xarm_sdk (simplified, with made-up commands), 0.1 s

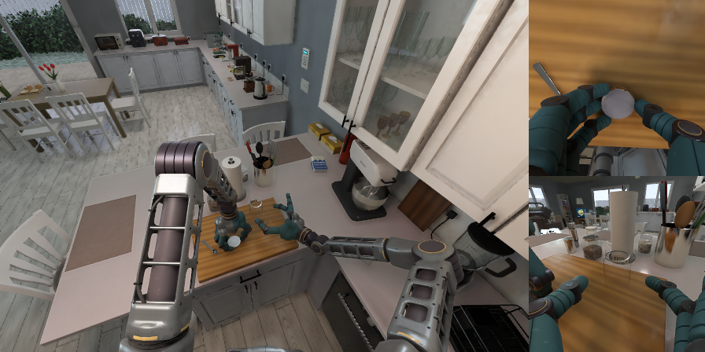R 820 -8 116, 67 72 -21, 73 -68 0, 117, tips 0 -74 232, 37 164 207, 0 72 234, -37 164 207. L 680 181 62, -1 1 -100, 40 -92 -2, 66, tips 0 50 232, 37 -27 235, 0 -44 234, -37 -24 234. Camera 62 0 1116, 73 1 -68, 2 -100 0
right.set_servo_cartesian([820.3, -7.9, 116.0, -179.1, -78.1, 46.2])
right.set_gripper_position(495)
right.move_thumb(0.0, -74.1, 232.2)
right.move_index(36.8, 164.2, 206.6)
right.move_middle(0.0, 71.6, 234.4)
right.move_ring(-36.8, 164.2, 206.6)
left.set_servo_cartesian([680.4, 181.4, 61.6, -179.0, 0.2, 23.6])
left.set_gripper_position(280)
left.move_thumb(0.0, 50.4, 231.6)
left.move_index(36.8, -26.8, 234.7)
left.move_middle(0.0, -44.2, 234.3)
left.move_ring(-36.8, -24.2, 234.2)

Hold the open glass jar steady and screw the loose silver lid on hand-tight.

right.set_gripper_position(498)
right.move_thumb(0.0, -74.6, 232.2)
right.move_index(36.9, 164.1, 206.7)
right.move_middle(0.0, 72.5, 234.6)
right.move_ring(-36.9, 164.1, 206.8)
left.set_servo_cartesian([680.6, 181.6, 64.5, -179.0, 0.3, 23.6])
left.set_gripper_position(218)
left.move_thumb(0.0, 43.5, 230.2)
left.move_index(36.9, -22.2, 233.5)
left.move_middle(0.0, -42.3, 233.9)
left.move_ring(-36.9, -22.6, 233.8)
